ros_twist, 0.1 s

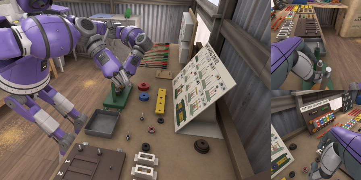R 584 -229 239, 50 26 -82, 46 -89 0, 25, tips 16 19 106, 16 74 108, 6 44 74, -10 40 66. L 483 -43 127, -57 -8 -81, -15 99 1, 12, tips 15 -28 124, 15 -66 126, 6 -44 74, -10 -40 66. Base. Camera 694 -679 529, -16 80 -58, 98 19 0

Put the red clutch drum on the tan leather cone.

right_twist: {linear: {x: 0.000, y: 0.000, z: 0.000}, angular: {x: 0.00, y: 0.00, z: 0.00}}
right_gripper: {position: 0.025}
right_thumb: {thumb_x: 0.000, thumb_y: 0.000, thumb_z: 0.000}
right_index: {index_x: 0.000, index_y: 0.000, index_z: 0.000}
right_middle: {middle_x: 0.000, middle_y: 0.000, middle_z: 0.000}
right_ring: {ring_x: 0.000, ring_y: 0.000, ring_z: 0.000}
left_twist: {linear: {x: 0.085, y: 0.014, z: 0.059}, angular: {x: 0.00, y: 0.00, z: 0.00}}
left_gripper: {position: 0.012}
left_thumb: {thumb_x: 0.000, thumb_y: 0.000, thumb_z: 0.000}
left_index: {index_x: 0.000, index_y: 0.000, index_z: 0.000}
left_middle: {middle_x: 0.000, middle_y: 0.000, middle_z: 0.000}
left_ring: {ring_x: 0.000, ring_y: 0.000, ring_z: 0.000}
cmd_vel: {linear: {x: 0.000, y: 0.000}, angular: {z: 0.00}}
